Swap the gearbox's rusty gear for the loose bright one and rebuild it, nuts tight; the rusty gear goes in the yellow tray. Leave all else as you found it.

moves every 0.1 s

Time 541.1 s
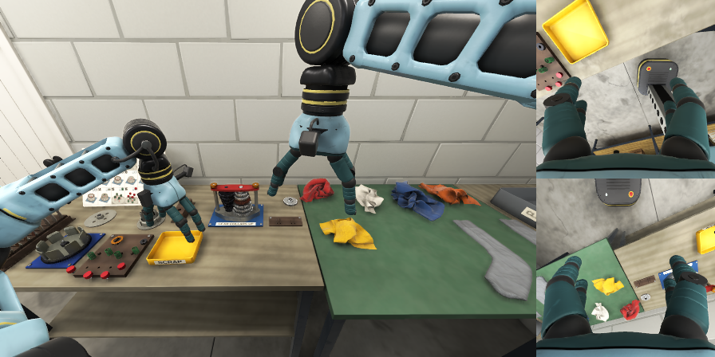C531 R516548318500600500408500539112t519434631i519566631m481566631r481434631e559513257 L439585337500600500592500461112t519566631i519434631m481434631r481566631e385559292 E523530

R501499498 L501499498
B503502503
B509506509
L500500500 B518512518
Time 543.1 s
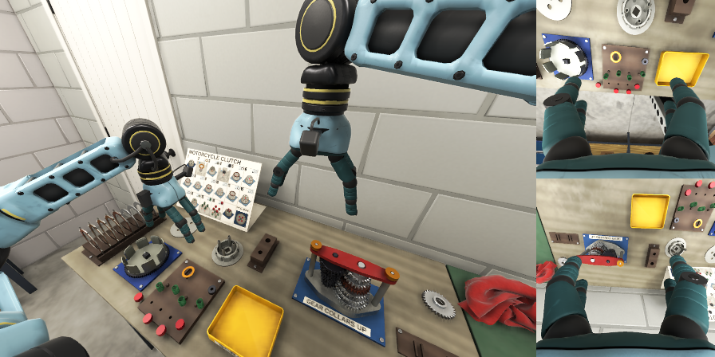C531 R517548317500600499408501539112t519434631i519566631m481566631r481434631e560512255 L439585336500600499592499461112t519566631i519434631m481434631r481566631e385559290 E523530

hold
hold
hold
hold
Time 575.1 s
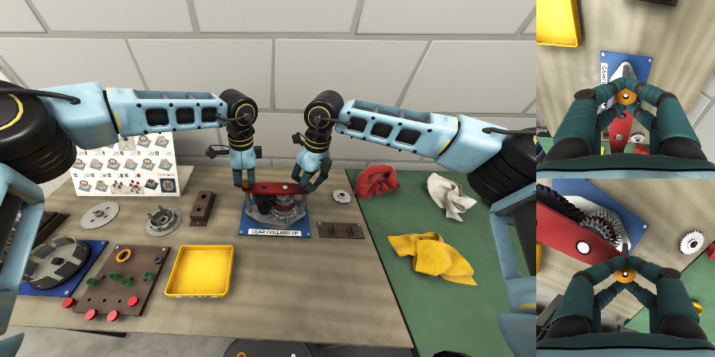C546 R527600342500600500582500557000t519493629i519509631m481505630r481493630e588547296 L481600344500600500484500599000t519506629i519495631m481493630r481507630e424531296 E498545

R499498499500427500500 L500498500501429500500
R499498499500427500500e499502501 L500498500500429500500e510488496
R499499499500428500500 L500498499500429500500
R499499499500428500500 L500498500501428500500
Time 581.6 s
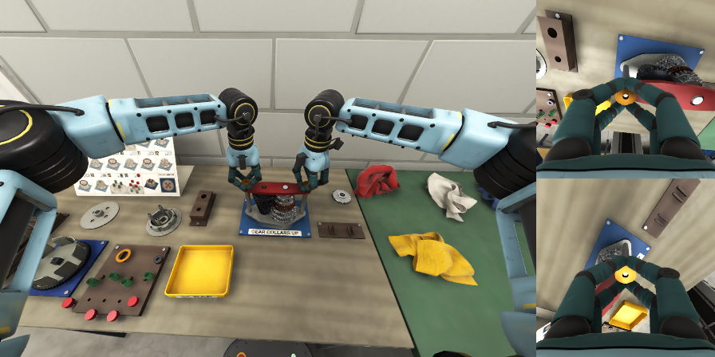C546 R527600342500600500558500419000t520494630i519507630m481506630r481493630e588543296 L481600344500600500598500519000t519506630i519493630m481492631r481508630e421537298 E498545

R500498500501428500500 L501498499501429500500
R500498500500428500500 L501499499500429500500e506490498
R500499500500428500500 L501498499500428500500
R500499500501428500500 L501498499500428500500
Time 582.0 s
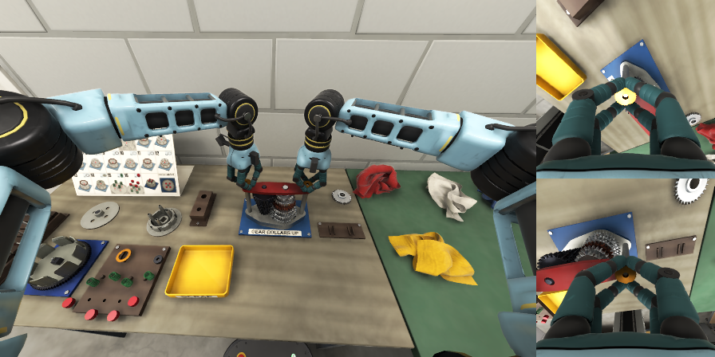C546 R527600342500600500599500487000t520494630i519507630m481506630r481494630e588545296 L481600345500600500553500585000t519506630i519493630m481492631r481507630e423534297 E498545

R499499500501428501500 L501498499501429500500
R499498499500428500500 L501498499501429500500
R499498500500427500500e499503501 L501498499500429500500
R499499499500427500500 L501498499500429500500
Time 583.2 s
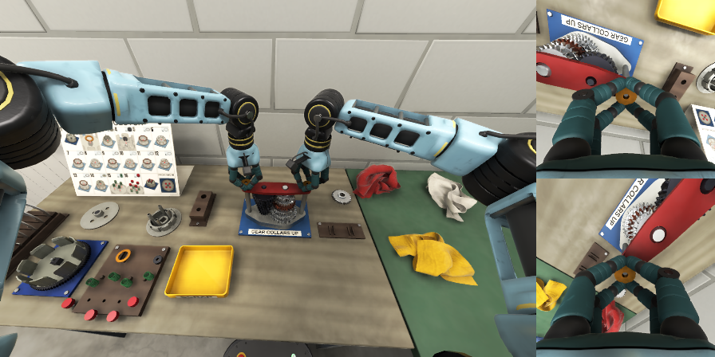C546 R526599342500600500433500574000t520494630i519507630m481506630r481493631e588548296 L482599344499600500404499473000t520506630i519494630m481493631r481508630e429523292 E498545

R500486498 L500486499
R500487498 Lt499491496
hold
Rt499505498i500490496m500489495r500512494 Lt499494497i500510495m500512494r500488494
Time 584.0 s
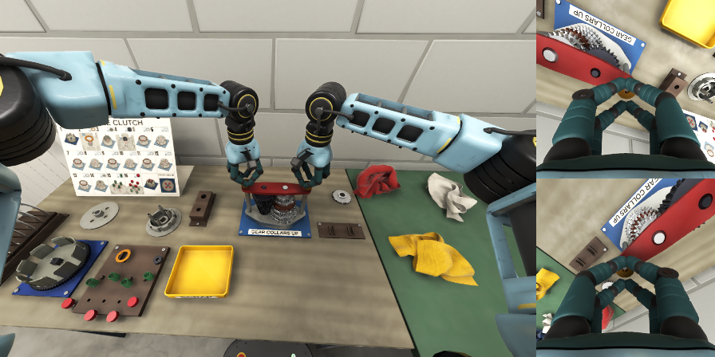C546 R527596342500600500427500568000t519495630i519506630m481505630r481494630e588547296 L482596344500600500406499465000t519505630i519494630m481495630r481506630e429521291 E498545

Rr500515493
R499499499500504500500r500514493 L499499499500504500500t500494498i500509496m500509496r500491496
R499499499500523500500t500503498i500492496m500493496r500508496 L499500499500523500500t500499499i500504498m500504498r500496498
R500499499500545500500t500495500i500503499m500504499r500498499 L499500499500545500500t500506500i500496500m500495500r500504500
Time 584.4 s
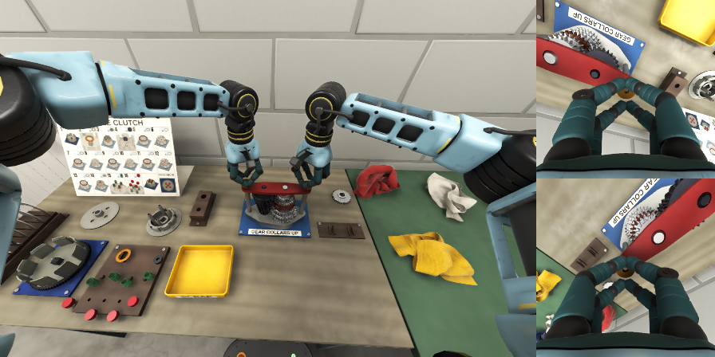C546 R526596342500600500432500573000t519495630i519506630m481505630r481494630e588547297 L481596345499600500404499472000t519505630i519494630m481495630r481507630e429522292 E498545

R500499499500562500500t500489501i500510501m500511501r500490501 L499500499500561500500t500511501i500490501m500489501r500509501
R500500499500569500500t500490501i500511501m500511501r500490501e498494500 L500499499500568500500m500489501r500509501
R499501499500571500500i500508501 L500500498500570500500m500492501
R500501499500572500500 L500501499500571500500m500497500
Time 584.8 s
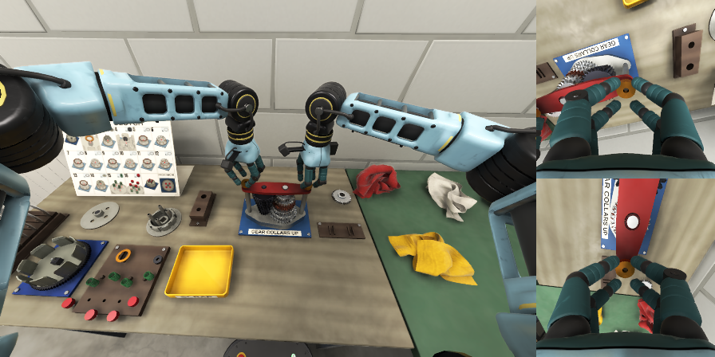C546 R526596342500600500499500600015t519484631i519515631m481515631r481485631e588546296 L482596344499600500410500543015t519516631i519485631m481485631r481515631e426526294 E498545

R500501499500572500500m500501500r500499500 L499502499500571500500i500499500r500501500
R500502498500573500500 L499502499500571500500e495512505
R499502498500572500500t500501500i500499500 L499502498500571500500t500499500i500501500m500501500r500499500
R499502498500572500500m500499500r500501500 L500502498500572500500
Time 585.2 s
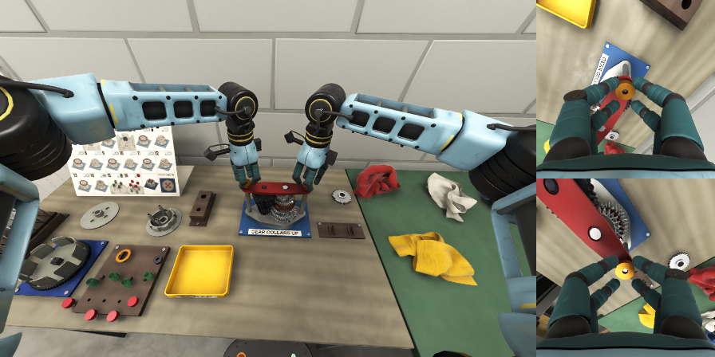C546 R527597342500600500573500568017t519484631i519516631m481517631r481484631e588545296 L481597344500600500470500595016t519516631i519484631m481484631r481516631e424530295 E498545

R500502498500572500500 L500502498500571500500
R500502499500572500500e498495500 L500502499500571500500
R500502499500572500500 L500503499500571500500
R499502499500572500500 L499502499499571500500
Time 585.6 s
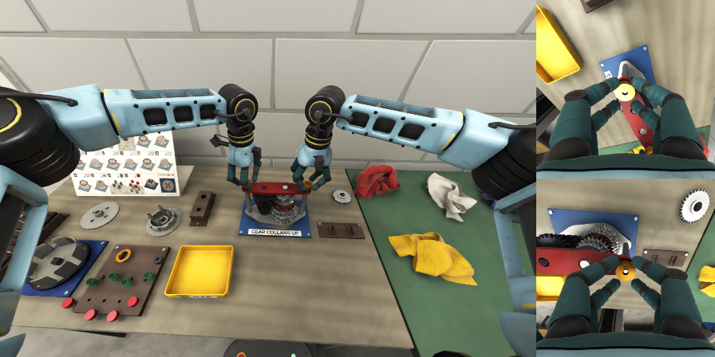C546 R527598342500600500600500492015t519484631i519516631m481516631r481485631e588544296 L482598344500600500549500587015t519515631i519485631m481485631r481515631e422534296 E498545

R500502499500572500500 L499502499500571500500e498510503
R499501499500572500500 L499502499500571500500
R500502499500573500500e497494500 L500502498500571500500
R499502498500573500500 L500502498500572500500
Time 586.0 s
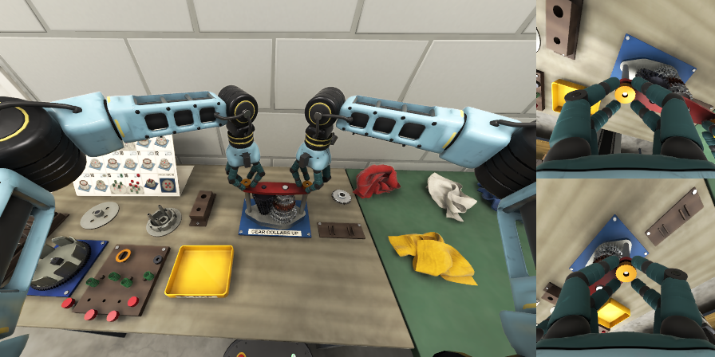C546 R526599342500600500561500421015t519484631i519515631m481516631r481485631e588542295 L481598344500600500597500523014t519515631i519485631m481485631r481515631e421537297 E498545

R500502498500572500500 L500502499500572500500
R500501499500572500500 L499502499500571500500
R500500499499572500500 L499501499500571500500e500506502
R500500499499572500500 L500500499500571500500
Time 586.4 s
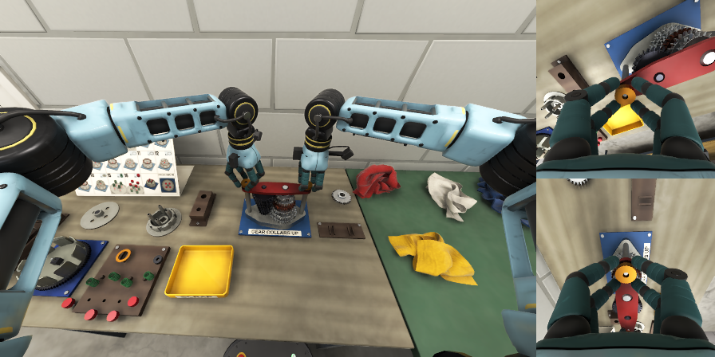C546 R527600342500600500482500402015t519484631i519515631m481516631r481485631e588541295 L481599344500600500583500444014t519515631i519485631m481485631r481515631e420540298 E498545

R499499499500572500500e497492499 L500499499499571500500
R500499499500572500500 L500500498499571500500
R500499499500572500500 L499500498499571500500
R500499499500572500500 L499500499500571500500
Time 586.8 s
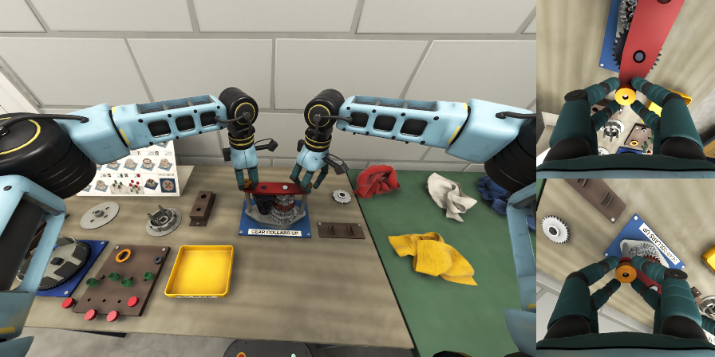C546 R527600342500600500416500446015t519484631i519515631m481516631r481485631e587538295 L482599344500600500516500401014t519515631i519485631m481485631r481515631e420542299 E498545

R499499499500572500500e496491499 L500499499500571500500
R499500499500569500500 L499499499500568500500
R500499498500549500500 L500499499500549500500
R500500498500527500500 L499500499500527500500
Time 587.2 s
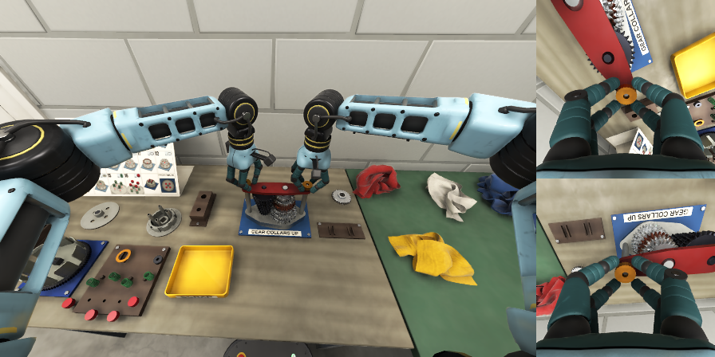C546 R527600342500600500402500520015t519484631i519515631m481516631r481485631e586536294 L482599344500600500444500417014t519515631i519485631m481485631r481515631e420544299 E498545

R500499499 L500500499
hold
hold
hold
Rt500504500i500496500m500496500r500505500 Lt500495500i500505500m500504500r500496500
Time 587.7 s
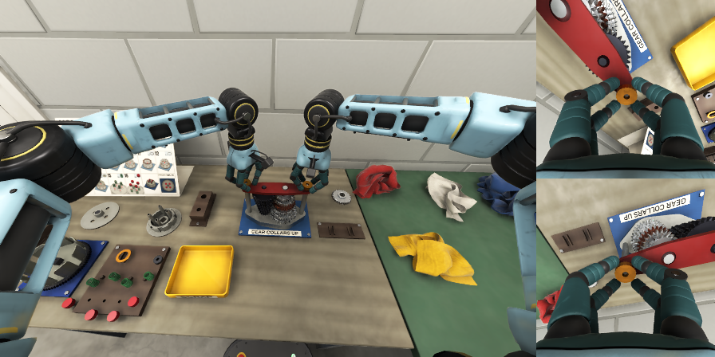C546 R527600342500600500404500528015t519484631i519515631m481516631r481485631e586535294 L482599344500600500437500422014t519515631i519485631m481485631r481515631e420545299 E498545

R499500498500496500500 L499499498500496500500
R499500498500477500500t500504500i500496500m500496500r500505500 L499499498500477500500t500495500i500505500m500504500r500495500
R500500498500455500500t500505500i500496500m500496500r500505500 L499500499500455499500t500495500i500505500m500504500r500501500
R500499499500438500500i500496500m500496500r500506499 L500500499500439500500t500499500i500505500m500504500e501494498
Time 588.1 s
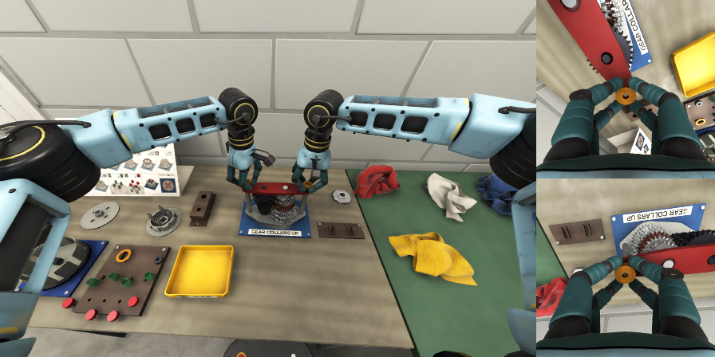C546 R526600342500600500400500508006t519489631i519511631m481511631r481489632e586536294 L481599344500600500455500411004t519510631i519490631m481488631r481512631e420544299 E498545

R500499499500431500500t500505500i500496500m500496500r500501499 L500500499500431500500t499498499i500502499m500502499r500497499
R499499499500429500500t499505500i500501500m500496500 L500499498500429500500t499495497i500507496m500508496r500490496
R499500499500428500500m500495500e500506502 L499499499501429500500t500491496i500511494m500514494r500484494
R500500499501427500500m500495500 L499499499501429500500t500490496i500513493m500516493r500483493
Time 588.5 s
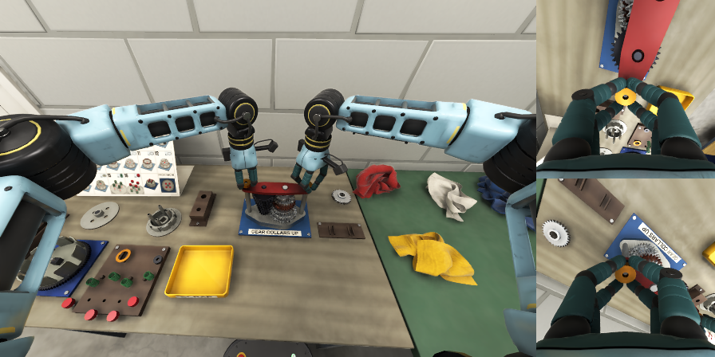C546 R526599342500600500425499434003t519493632i519512632m481509631r481489631e587539295 L481599344500600500532500405000t519508630i519494630m481490631r481510630e420542299 E498545

R500500499501427500500t499504498i500491497m500494497r500508497 L500498499501429500500t500491496m500515493
R499500499501428500500t499507496i500485494m500489494r500513495 L500498498500429500500i500513494m500515493
R500500499500428500500t499510494i500481492m500485491r500517492 L500498499500429500500e503492498
R500499499500428500500t499510495i500483492m500485492r500516493 L500498498500429500500
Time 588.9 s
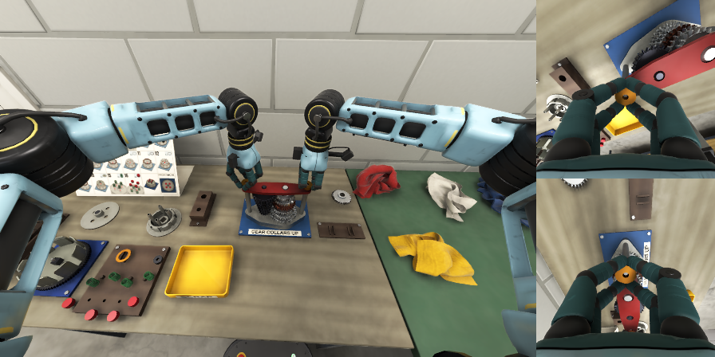C546 R527600342500600500499500400000t519496630i519509631m481506630r481493630e588541295 L481600344500600500591500459000t519506630i519494630m481491630r481508630e420540298 E498545

R500499499500428500500r500514493 L500498498501428500500
R500498499501428500500e499505502 L500498498501428500500
R500498499501428500500 L500498499501429500500
R500498499501428500500 L500498499500429500500e506490498
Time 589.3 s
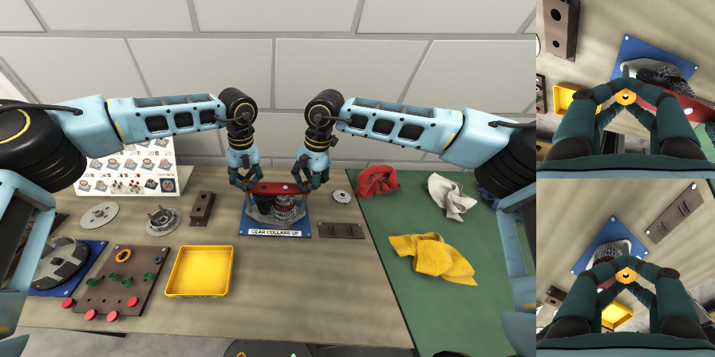C546 R527600342500600500573500432000t520498629i519507630m481506630r481493630e588543296 L481599344500600500592500539000t519506630i519494630m481491630r481508630e421537297 E498545

R500498499501428500500 L500499499500429500500
R500499499501428500500 L500498499500429500500
R500499499500427500500e499503501 L501498499500429500500
R499498499500427500500 L501498499500428500500
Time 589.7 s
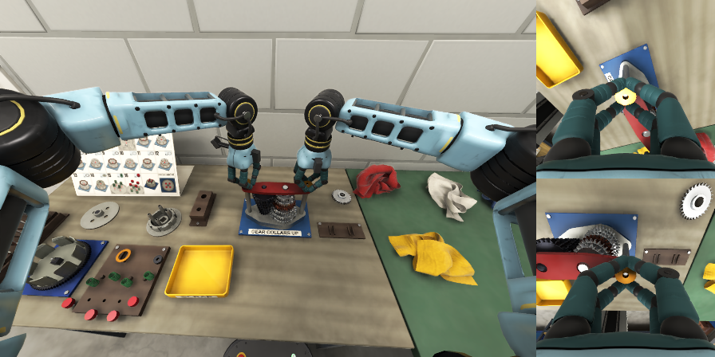C546 R527600342500600500600500508000t520498629i519507630m481506630r481493630e588545296 L481599344500600500535500594000t519506630i519494630m481491630r481507630e422534296 E498545

R499498499500428500500 L500499499500428500500
R499499499500428500500 L500499499501429500500
R499499499500428501500 L500499499500429500500e508488497
R499498499500427501500 L500499499500429500500
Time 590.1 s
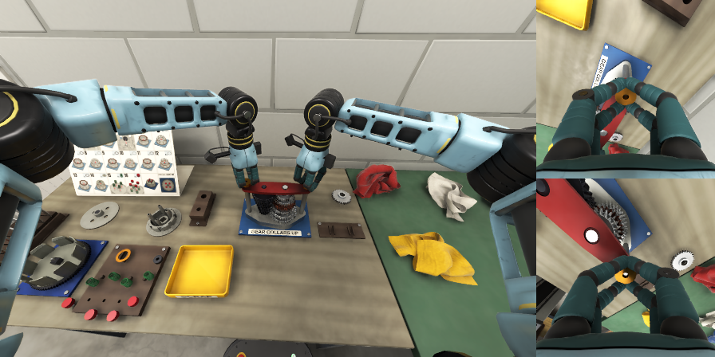C546 R526599342500600500561500579000t520498629i519506630m481506630r481494630e588546296 L481599344500600500455500589000t519506630i519494630m481492630r481507630e424530295 E498545

R500499499500428501500 L500499499500429500500
R500499499501428500500 L500500499500429500500
R500500499501428500500e499502501 L500500499500429500500t499492496
R500499499501428500500 L500499499500429500500
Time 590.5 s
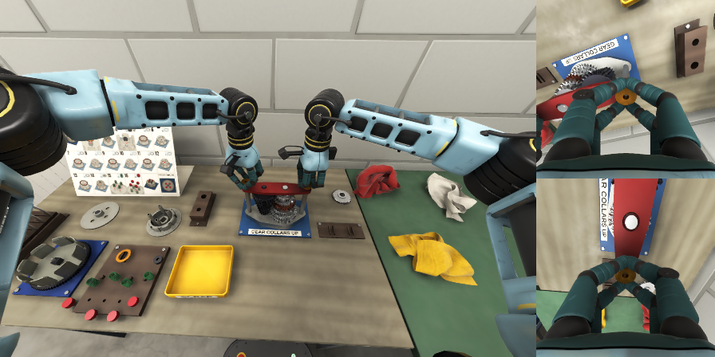C546 R527600342500600500483500599000t520498629i519506630m481505630r481494630e588548296 L482599344500600500404500528000t519506630i519494630m481492630r481507630e426526294 E498545

R500498499500432500500 L500498499500432500500
R500492499500451500500 L499492499500451500500
R499487499500473500500 L499487499
R499488498 L499488499
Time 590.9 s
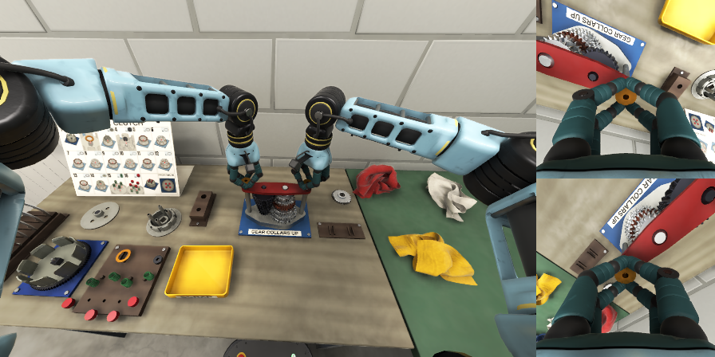C546 R526598342499600500429500570000t520498629i519506630m481505630r481494630e588548296 L481597344500600500405500467000t519506630i519494630m481492630r481507630e428523292 E498545

Rt499505498i500489495m500489495r500511495 Lt499493497i500511495m500511495r500489495
Rt499506497i500487494m500488494r500512494 Lt499495498i500509496m500510496r500491496
Ri500486493m500487493r500513493 L500498499t499493497i500511495m500511495r500489495
R500499499 Li500513494m500513494r500487494
L500499498t500492496i500513493m500514493r500486493
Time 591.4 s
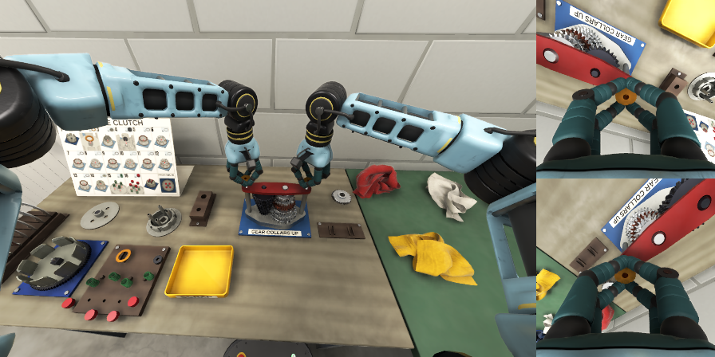C546 R526596342499600500427500569000t520498629i519506630m481504630r481494630e588547296 L482596344500600499406500466000t519506630i519494630m481492630r481508630e428522292 E498545

R500494497500501500500 L498494497
R501485495500502500500 L495486496501502500500
R503482486500507500500 L488483493501507500500
R507488475500514500500 L478488489500514500500
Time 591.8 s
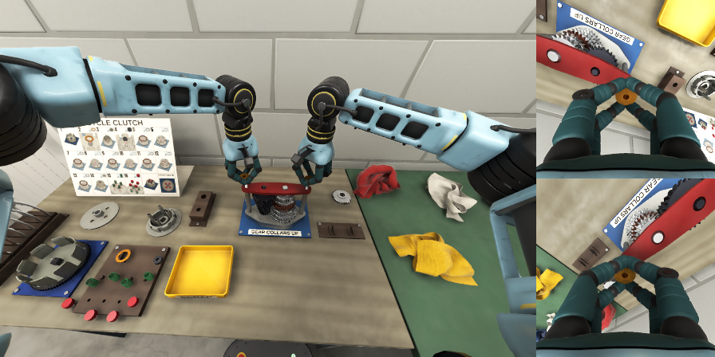C546 R527593340499600500429500571000t520498629i519506630m481504629r481494630e589546296 L480593344500600500405500468000t519506630i519494630m481492630r481508630e427521290 E498545

R510497466500520499500 L470496484500520500500
R512504461500523500500 L466503483500523500500
R512508461499524500500 L466508482500524500500
R511512462499525500500e521502484 L467512483499524501500
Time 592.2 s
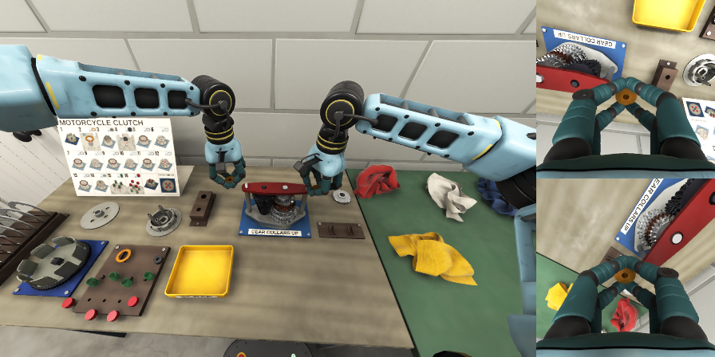C546 R530593329499600501448499585000t520498629i519506630m481504629r481494630e597546291 L470593339501600501400501492000t519506630i519494630m481492630r481508630e416520287 E498545

R510518466499525500500 L471517486499524501500
R509525470499525500500 L478524489499524501500
R508531475499524500500 L484531491500524500500e482520503
R507536478499524500500 L488535493500524500500e485523506
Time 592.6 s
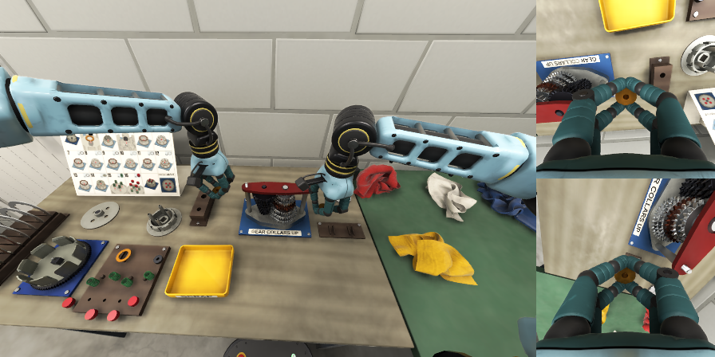C546 R533600319499600500474499597000t520498629i519506630m481504629r481494630e603548286 L462600336500600500402500520000t520506630i519494630m481492630r481508630e407524286 E498545

R506538481499524500500 L490538494500524500500
R505538481500524500500 L491538495500524500500
R505539482500524500500 L491540494500524500500
R505540482500524500500 L491541494500524500500e492526507
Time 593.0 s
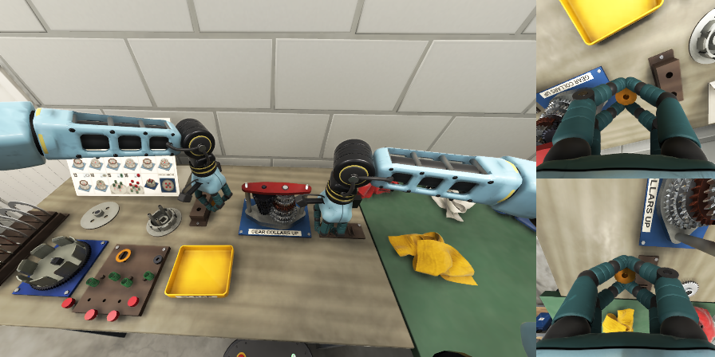C546 R535613313500600500502500600000t520498629i519506630m481504629r481494630e606553283 L459613334500600500411500546000t520506630i519494630m481492630r481508630e404531287 E498545

R505543483500522500500 L492543495500522500500e492530508
R504544486500518500500 L493545496500518500500
R502542489500513500500 L495543497501513500500
R501539493500508500500 L497539497501509500500
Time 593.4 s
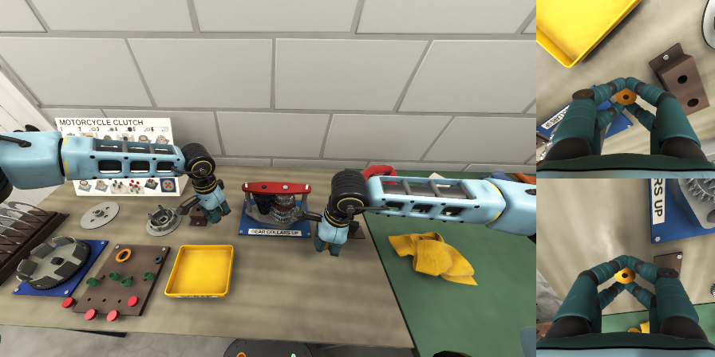C546 R537628309500600500524500597000t520498629i519506630m481504629r481494630e607559282 L456628333500600499424500565000t520506630i519494630m481492630r481508630e402540290 E498545

R501533495e497510503 L499533497e501523507
R501528497500502500500 L499528498e500524506
R500522498 L499522499
R499516499 L499515499
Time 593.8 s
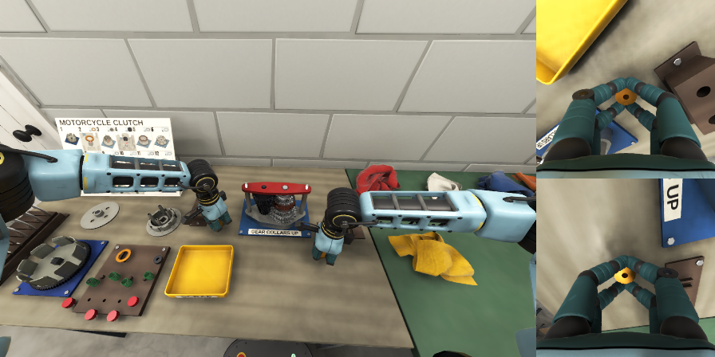C546 R537639308500600500528500596000t520498629i519506630m481504629r481494630e606562283 L456638333500600500427500568000t520506630i519494630m481492630r481508630e402547292 E498545

R500509499 L500509499
R500504499
L500501499
hold
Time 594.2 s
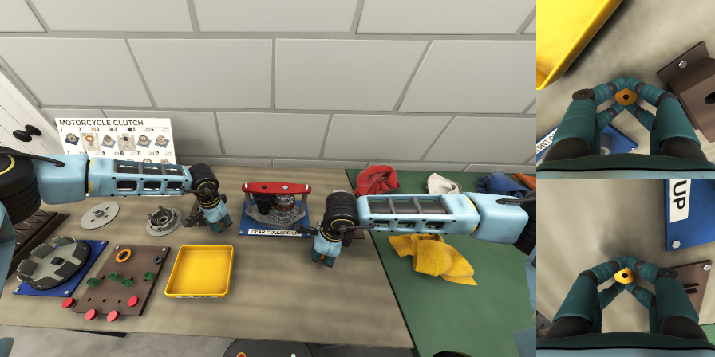C546 R537641308500600500528500596000t520498629i519506630m481504629r481494630e606563284 L456641333500600500427500568000t520506630i519494630m481492630r481508630e402549292 E498545

hold
Rm500488494r500513494
Rt499502498i500492496m500493496r500508496 Lt499496498i500508496m500509496r500491496
Rt499494501i500501500m500502500r500499500 L500500499t499503500i500499499m500500499r500500499
Rt499488502i500508501m500509501r500493501 Lt499508501i500492501m500494501r500506501
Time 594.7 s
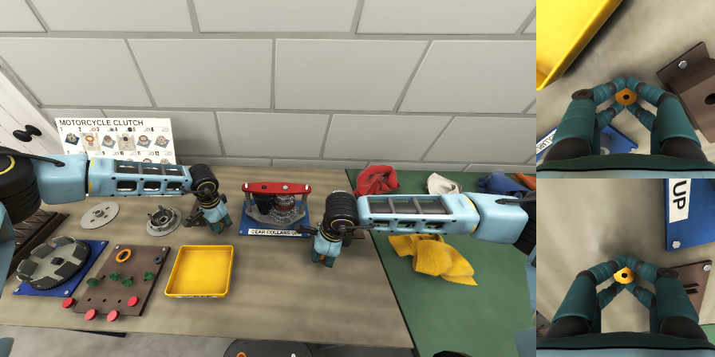C546 R537641308500600500528500596000t520496629i519506630m481506630r481492630e606563284 L456641333500600500427500568000t519508630i519493630m481491630r481510630e402549292 E498545

Rt499488502i500509501m500510501r500493501 Lt499508502i500491502m500494501r500506501
Rt499489502i500510501m500510502r500493501 Lt499508502i500491502m500494501r500505501
Rt499495501i500507501m500508502r500495501 Lt499505501i500495501m500497501r500504501
Rt499499500m500505501r500498500 Li500499500m500499500
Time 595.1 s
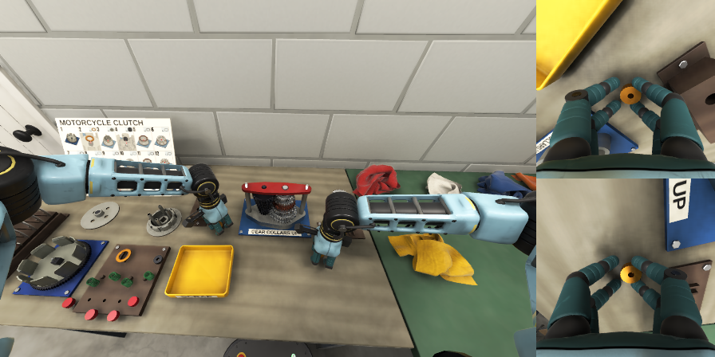C546 R537641308500600500528500596016t519484631i519516631m481516632r481485631e606563284 L456641333500600500427500568016t519516632i519485631m481485631r481515631e402549292 E498545

Rt499501500 Lr500502500
Rt500502500m500501500r500501500
Lt499499500
R500500499i500499500m500498500
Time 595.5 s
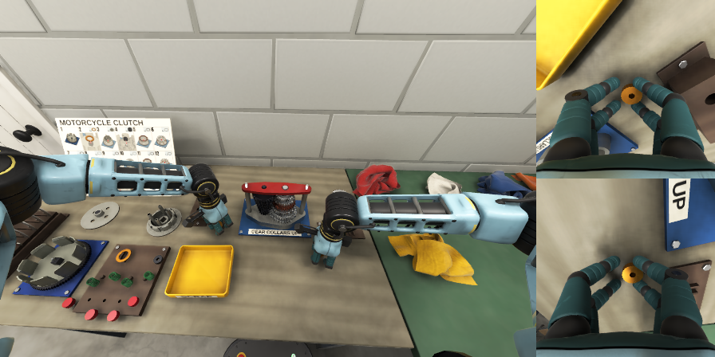C546 R537641308500600500528500596015t519486631i519517631m481518632r481486631e606563284 L456641333500600500427500568016t519517632i519485631m481485631r481516631e402549292 E498545

hold
Ri500498500m500497499 Lt499499499r500499500
Rm500497499 Lt499498499
Lt500516500i500488500
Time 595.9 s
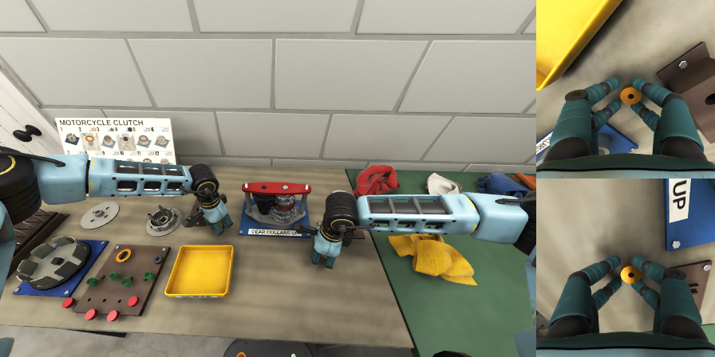C546 R537641308500600500528500596013t519486631i519515631m481516631r481486631e606563284 L456641333500600500427500568015t519515631i519485631m481485631r481515631e402549292 E498545

Ri500499500 Lt500525501i500486501
Rm500498500 Lt500527500i500486501
Ri500499500 Lt500527497i500486500
Lt500512498i500487499
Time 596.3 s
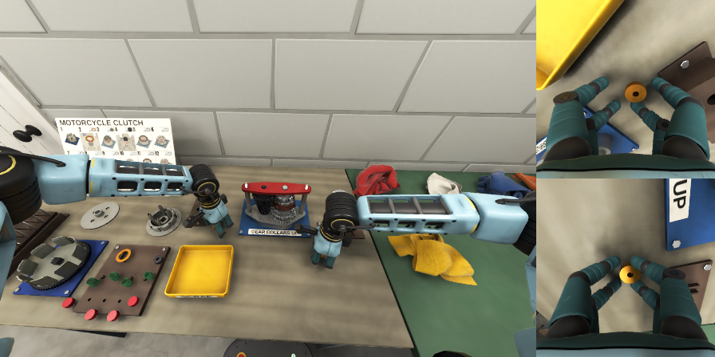C546 R537641308500600500528500596012t519486631i519514631m481514631r481486631e606563284 L456641333500600500427500568059t519543631i519468632m481485631r481515631e402549293 E498545

Lt500509498i500490499
Lt500504499
Lt500501500
Lt500498501
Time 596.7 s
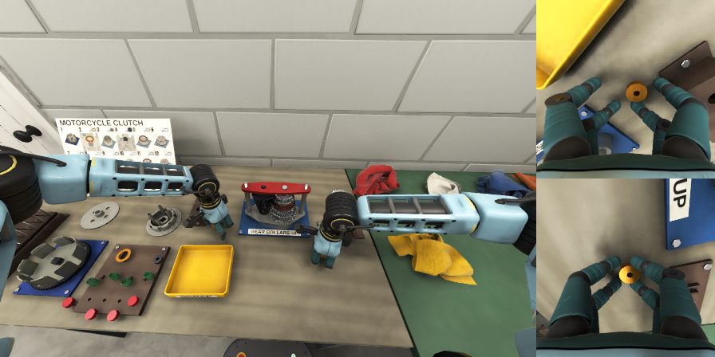C546 R537641308500600500528500596012t519486631i519514631m481514631r481486631e605563284 L456641333500600500427499568066t519543631i519461631m481485631r481515631e402549293 E498545

Lt500496502
Lt500495502
hold
Lt501498500
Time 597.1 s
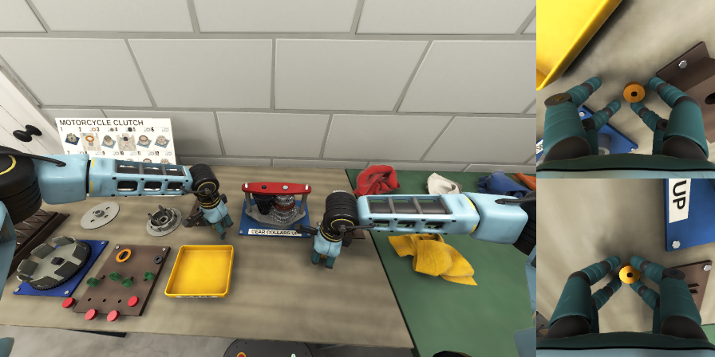C546 R537641308500600500528500596012t519486631i519514631m481514631r481486631e606563284 L456641333500600500427500568061t519537633i519461631m481485631r481515631e402549293 E498545

Ri500501500 Lt501502499
Rt500493500i500507500 Lt500505497
Rt500478500i500513501 Lt500509496
Rt500478500i500514501 Lt499511496
